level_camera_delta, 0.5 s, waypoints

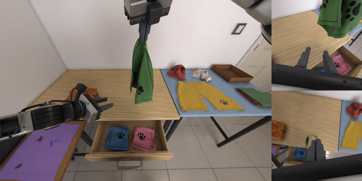R 27 74 363, -3 85 52, 92 -18 34, 2. L -135 333 285, 53 51 68, 72 15 -67, 36. Base. Head 0 42. Camera 1329, 0 67 74, 100 0 0

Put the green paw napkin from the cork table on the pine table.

R497500506501523500498 L512491505510498485500 B500500500 E500500
